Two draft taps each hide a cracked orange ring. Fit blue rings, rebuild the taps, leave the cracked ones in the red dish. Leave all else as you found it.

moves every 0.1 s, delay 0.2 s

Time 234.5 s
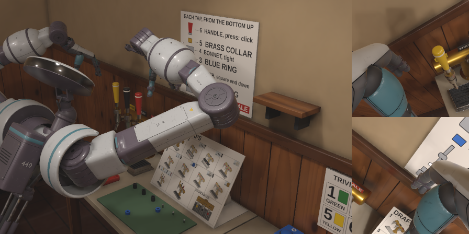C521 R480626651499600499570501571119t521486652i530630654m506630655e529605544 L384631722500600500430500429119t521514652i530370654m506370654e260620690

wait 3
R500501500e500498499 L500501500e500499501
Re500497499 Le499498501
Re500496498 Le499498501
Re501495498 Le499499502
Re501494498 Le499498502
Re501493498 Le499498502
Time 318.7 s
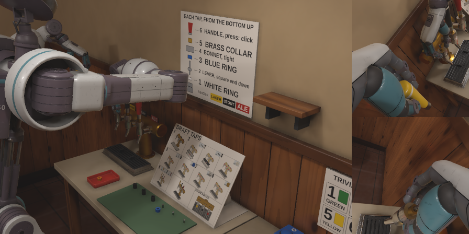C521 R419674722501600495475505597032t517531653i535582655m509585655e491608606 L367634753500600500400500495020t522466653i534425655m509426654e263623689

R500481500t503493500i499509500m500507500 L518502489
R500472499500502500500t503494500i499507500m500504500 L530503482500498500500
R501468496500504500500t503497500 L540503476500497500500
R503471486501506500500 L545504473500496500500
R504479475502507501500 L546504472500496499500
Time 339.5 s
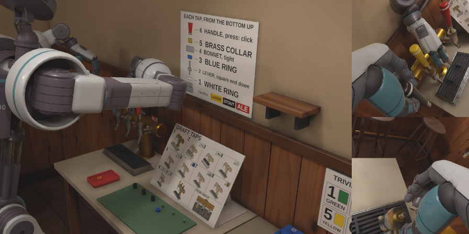C521 R426675708512599498401512511042t516524653i534586654m509587655e488614607 L383635732500600500400500495020t521462652i533421654m508423653e264624690

R494501481501514502500t505505499
R506500481501518502500t506501500
R515500482501519503500t505496501e526501469
R523500491501519504500t503493501e523500471
R527499502501519504500t500492501
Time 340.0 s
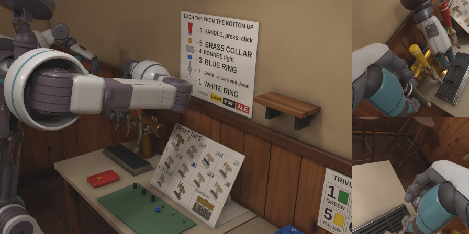C521 R424675699510599497406510533029t523537652i534586654m509587655e497614597 L383635732500600500400500495020t521462652i533421654m508423653e264624690

R525498508501519503500t498493501
R520497508501519502500t497496500
R512497505501513501500t497498500
R505498501501506501500t498500500i500501501
R500499500t499501500
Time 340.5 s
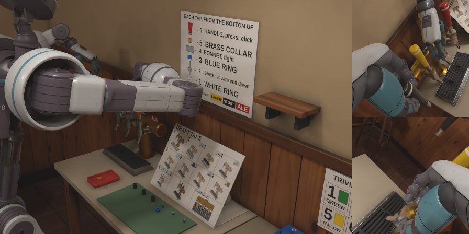C521 R435674701504600496421506561038t522528653i534586654m509587655e503614588 L383635732500600500400500495020t521462652i533421654m508423653e264624690

Rt500501500m500499500
Rt500504500i500497500m500496500
Rt500505500i500494500m500495500
Rm500495500
Rt500500501m500499500
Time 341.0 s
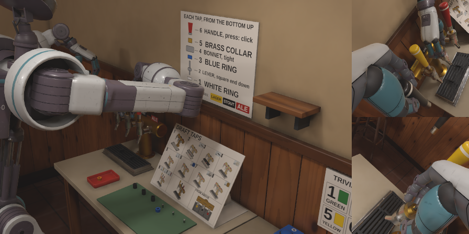C521 R435673701504600497422505562033t522531653i534584655m509584655e504614588 L383635732500600500400500495020t521462653i533421654m508423653e264624690

Rt500507499i499497499m500496499
R501500500500499500500t501518495i498492497m499492496
R501500500500488500500t502523493i498490496m499489495
R501500500500472499500t502518495i499491498m499491497
R500501500500461499500t501518496i499489498m500489497e481502526
R500501500499457500500t501518495i499488497
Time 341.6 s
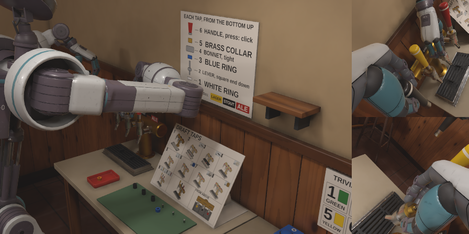C521 R435673701504600498411505546028t522534653i534582654m509583654e501616591 L383634732500600500400500495020t521462652i533421654m508423653e264624690

R500500500499465500500
R500501500499482500500t501516496i498490498m500490497
Rt501515496i499492498m500492497
Rt500514496i499493498
Rt500513497i499493498m499493497
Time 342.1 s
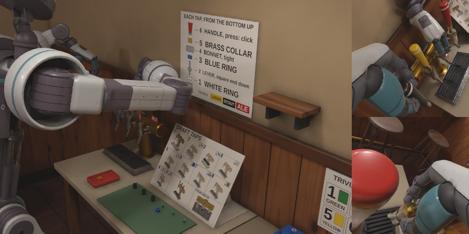C521 R435673701504600500400504500028t522533653i534581655m509582655e493616600 L383635732500600500400500495020t521462653i533421654m508423653e264624690

Rt500512498m499493498
hold
R500497500t501513497
R500495500i499494499
R500494500500505500500
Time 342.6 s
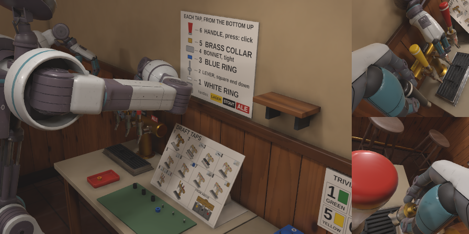C521 R435673701505600500400505501029t521532653i534581655m509582655e493616600 L383635732500600500400500495020t521462652i533421654m508423653e264624690

R500494500500512500500t501511498i499494499m500494498e509495492
R500494500500516500500t501510498
R500493500500516500500t500509498i499495498m500495498
R500493499500517500500t500509498
R500493500501517500500t500508498i499496499
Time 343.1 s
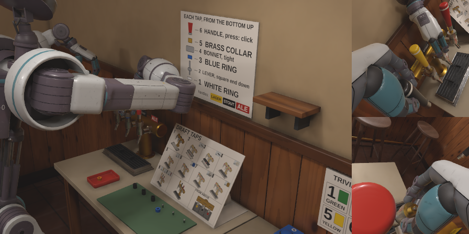C521 R435670701505600498402505521029t521532653i534581655m509582655e497614597 L383635732500600500400500495020t521462652i533421654m508423653e264624690

R500494500501517500500t500510498i499495499
R500494500500517501500t501512497i499494499m500494498e510493488
R500494499500516501500t501513497e510491489
R500495499501511500500
hold
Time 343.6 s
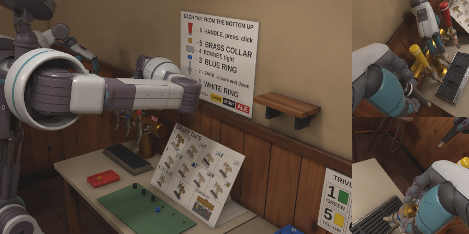C521 R435667701504600497414505550029t521532653i534581655m509582655e502610591 L383635732500600500400500495020t521462652i533421654m508423653e264624690

Rt500512498
hold
hold
Rt500511497i500495498m500495498
R500500500t500509498i500495499
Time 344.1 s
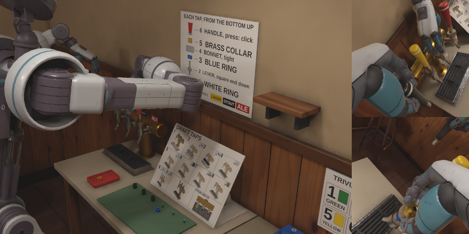C521 R435666701504600497416505554029t521532653i534581655m509582655e503610590 L383635732500600500400500495020t521462652i533421654m508423653e264624690

R500502500i499496499
R500504499500499500500t501510498
R500504499500496500500t501511497i499495498
R500504500500493500500
R500505500500491500500
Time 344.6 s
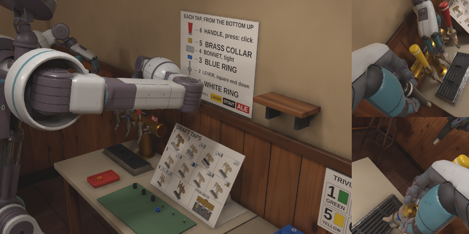C521 R435668701504600497414505551029t521532653i533582655m509582655e503611590 L383635732500600500400500495020t521462653i533421654m508423653e264624690

R500506500500491500500t501513497i499493499m500493498
R499505500499491500500t501517496i499492498m500491497
R499504500499491500500t501518496i499491498
R500504500500491500500t501517496i499492498
R501505500500492500500t501516496
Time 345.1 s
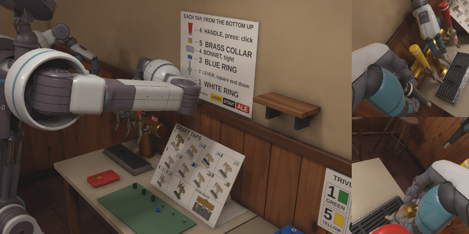C521 R435670701504600498407505536029t521533653i534581654m509582655e500614593 L383635732500600500400500495020t521462652i533421654m508423653e264624690

R500505500500492500500t501515496i499493498m500492497
R500505500500491500500t501514497
R500506500500491499500t501513497m500493497e495499507
R500506500500492499500i498494499m499493498
R500505499499492500500
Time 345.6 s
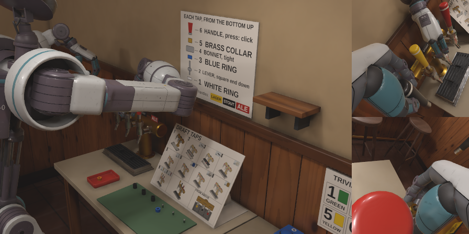C521 R435673701505600499402505521029t521533653i534581654m509582654e497616596 L383635732500600500400500495020t521462652i533421654m508423653e264624690

R500499500500501500500
R501499500t500514497
hold
hold
R500500500
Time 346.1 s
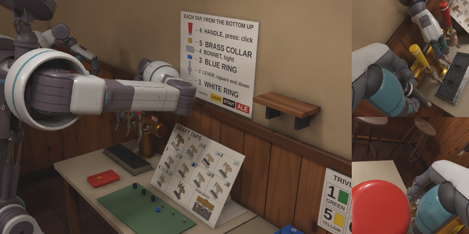C521 R435673701505600499402505519029t522533653i533582655m509582655e497616596 L383635732500600500400500495020t521462652i533421654m508423653e264624690

hold
R501500500499501500500t500511497m500494497
R501501500499505500500t500510498m500494498
R501501500500513499500i500494498
R501501500500525499500
R502501500500534500500e518493478
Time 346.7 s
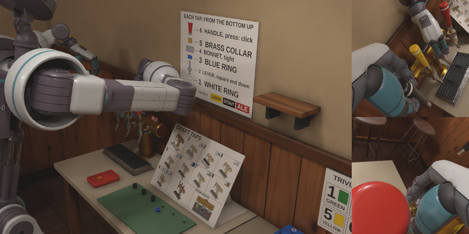C521 R435673701505600498404505527029t521532653i534581655m509582654e498616595 L383635732500600500400500495020t521462652i533421654m508423653e264624690

R502500499501537500500t500512497
R501500499501537500500
R501501499501538501500t501512497m500493498e509506482
R501500499501539500500e500530484
R501500500501539500500e491549488
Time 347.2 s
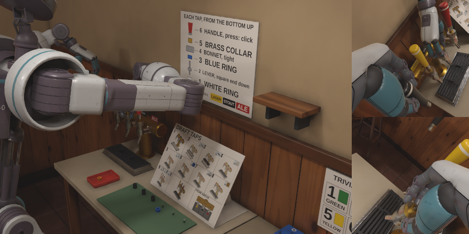C521 R435673701504600495435506576029t521533653i534582654m509583655e505613585 L383635732500600500400500495020t521462652i533421654m508423653e264624690

R501501500500541500500t501512497i498493498e487547495
R501500499500543499500
R501500500500544499500m500492497
R501500500500540499500t501513497i499492498
R501500499500534499500t501510498i499494499m500494498
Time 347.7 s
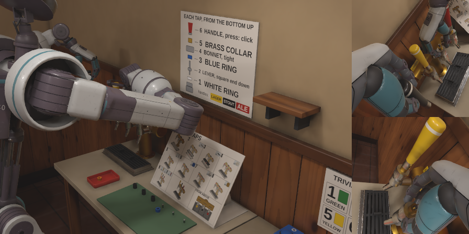C521 R435674701499600494504506600029t521533653i534582654m509583655e500632584 L383635732500600500400500495020t521462652i533421654m508423653e264624690

R501499499500519499500t500504500i500498500m500498500
R500498499500503499500t499500500i500501500m500501500
R500498499500485498500
R501499499500470499500t500500499i500501500m500501500e514487487
R501499499500460500500t500499500i499501500m500501500
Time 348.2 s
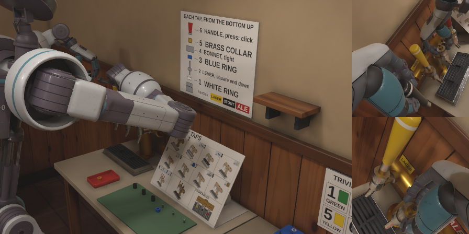C521 R435673701497600495538506593031t521532653i534583655m509584655e497634587 L383635732500600500400500495020t521462652i533421654m508423653e264624690

R500500500500455501500t500497500i499502500m500503500e516482487
R500500500500455501500i499502499m500503500e513479494
R500499500500458501500t500499500i500501499
R500499501500459501500
R500500501500459502500
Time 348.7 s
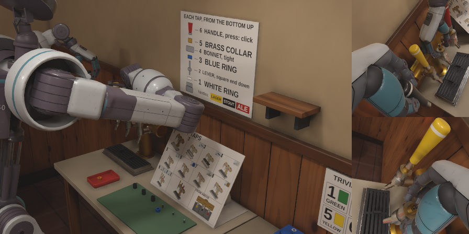C521 R435673701503600495465506593037t521529653i534587654m509587655e503624583 L383635732500600500400500495020t521462652i533421654m508423653e264624690

R500499501500459501500
R500500500499459501500
R499500500499459501500e485491527
R500500501499462501500
R500499501499469500500
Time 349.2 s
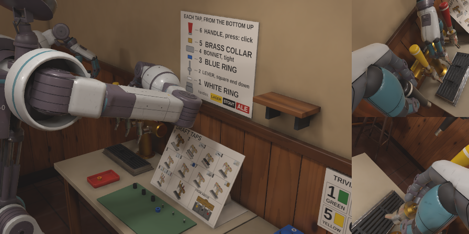C521 R435673701505600498411505544037t521530653i534587654m509587655e498623592 L383635732500600500400500495020t521462652i533421654m508423653e264624690

R499500500499483500500
Rt500499500
R500499500500499500500
hold
R500500500
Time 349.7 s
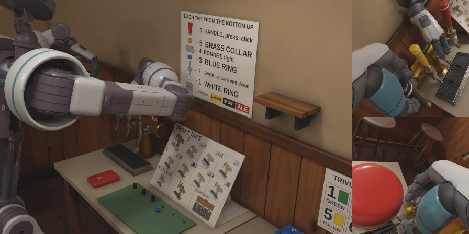C521 R435673701505600499401505510038t521529653i534587654m509587655e494621598 L383635732500600500400500495020t521462652i533421654m508423653e264624690

R497501499499500498500
R486504494499500495500e500494502
R477506490499500493500e500493502
R475504488
R476503493500500499500t501508500
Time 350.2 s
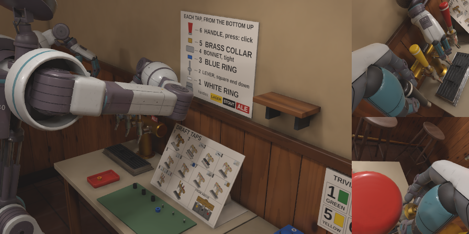C521 R433674700510600499401510510043t520524654i534587654m509587655e494619599 L383635732500600500400500495020t521462652i533421654m508423653e264624690

R479502504t499513499
R484500515t497513499
R492501522t493512498
R502501524t489507498
R513500521t489500499
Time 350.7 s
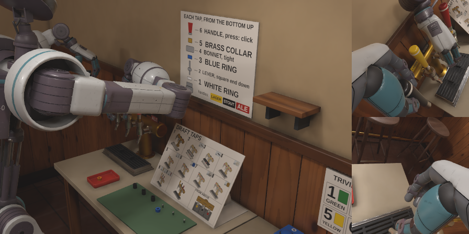C521 R423675700512599498401512511035t530532653i534587654m509587655e489620603 L383634731500600500400500495020t521462652i533421654m508423653e264624690

R519500514t491494501
R522500502t495491501e505496497
R519500491t498489502e511497490
R512500484t502488502 Lt502471490m500514494
R504501483t506490502
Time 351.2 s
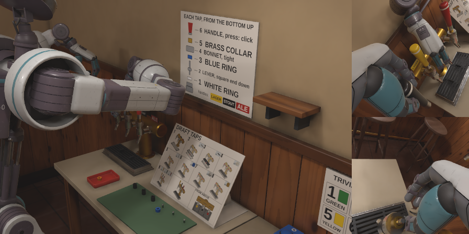C521 R429675707512599498401512510030t514537651i534587654m509587655e489618605 L383635732500600500400500495020t521462652i533421654m508423653e264624690

R500501488t510495502
Rt514501501
R497500498t513505501
Rt511509500
Rt509511499
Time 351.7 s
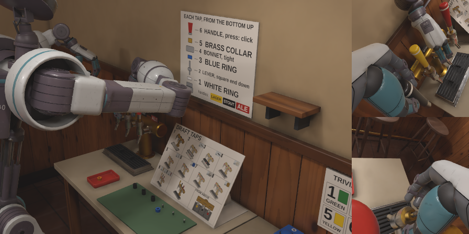C521 R432675702512599499401512510048t517519654i534587654m509587655e492619601 L383635732500600500400500495020t521462653i533421654m509423653e264624690

R496501494t506514499
R494502488t504515498
R488502486t502517498
R482501489t500516497
R479501499t497514498
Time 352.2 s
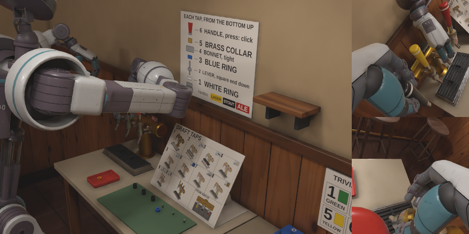C521 R431675699512599499401512510044t527523654i534587654m509587655e493620599 L383635732500600500400500495020t521462653i533421654m509423653e264624690

R481501511t495509498
R489501518t495503500e487496516
R500501521t495499500
R509499519t496495501
R515499515t495492501 Lt503470489m499513494
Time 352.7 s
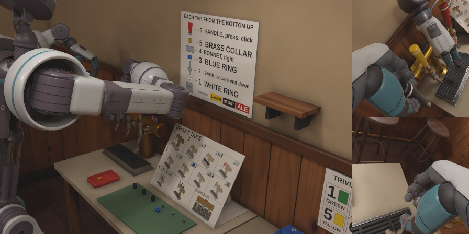C521 R422675702512599498401512510027t525540651i534587654m509587655e488619604 L383635732500600500400500495020t521463653i533421654m509423653e264624690

R520499506t496488502
R521500496t498486503
R517501487t501484503
R509502482t505484503
R501503479t511488502
